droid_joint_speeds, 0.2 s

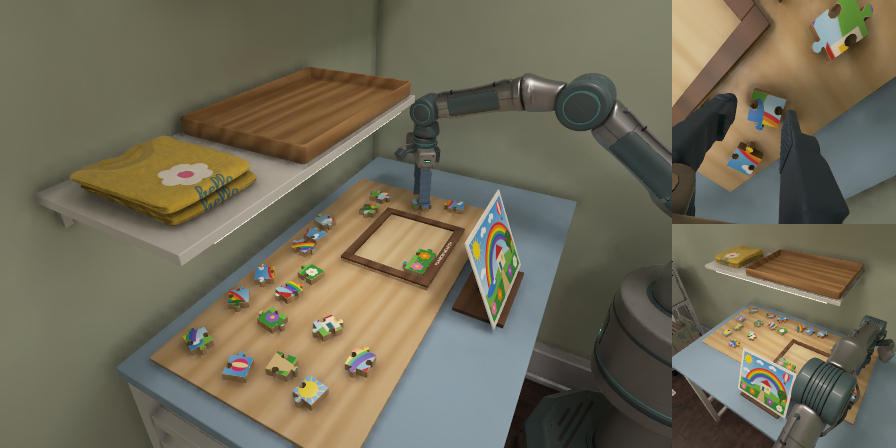R joints -10 48 61 0 71 144, 720 116 51, 0 0 -100, 72 -69 0, 57. Torso joints 18. Base. Camera 53 1124 694, 60 -59 -54, -71 -71 -1

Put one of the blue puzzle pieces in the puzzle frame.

[0.00, 0.02, 0.01, 0.00, -0.02, 0.00, 0.37, 0.000, 0.000, 0.000, 0.00]
